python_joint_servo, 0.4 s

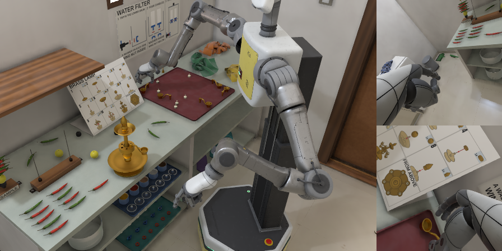R joints 46 85 -99 95 12 -36 97, 535 -628 95, -9 -27 -96, 96 -29 -1, 53, tips 13 16 134, 25 85 135, 7 86 135, -11 44 71. L joints -14 49 13 135 37 -85 30, 426 495 232, -5 3 -100, -98 -18 4, 0, tips 27 -85 102, 31 -119 131, 6 -43 70, -11 -41 64. Torso joints 842. Base. Camera 601 1301 1189, -14 -79 -60, -99 16 2
right.servo_j([0.797, 1.480, -1.728, 1.660, 0.210, -0.628, 1.685])
right.gripper.move(0.053)
right.move_thumb(0.013, 0.016, 0.134)
right.move_index(0.025, 0.085, 0.135)
right.move_middle(0.007, 0.086, 0.135)
right.move_ring(-0.011, 0.044, 0.071)
left.servo_j([-0.253, 0.849, 0.219, 2.360, 0.644, -1.479, 0.527])
left.gripper.move(0.000)
left.move_thumb(0.027, -0.085, 0.102)
left.move_index(0.031, -0.119, 0.131)
left.move_middle(0.006, -0.043, 0.070)
left.move_ring(-0.011, -0.041, 0.064)
torso.move(0.842)
base.move(0.000, 0.000, 0.000)

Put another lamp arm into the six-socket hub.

right.servo_j([0.765, 1.377, -1.710, 1.481, 0.225, -0.571, 1.679])
left.servo_j([-0.256, 0.848, 0.221, 2.361, 0.645, -1.478, 0.527])
left.move_thumb(0.027, -0.085, 0.103)
left.move_index(0.031, -0.118, 0.131)
left.move_middle(0.006, -0.043, 0.069)
left.move_ring(-0.011, -0.041, 0.065)
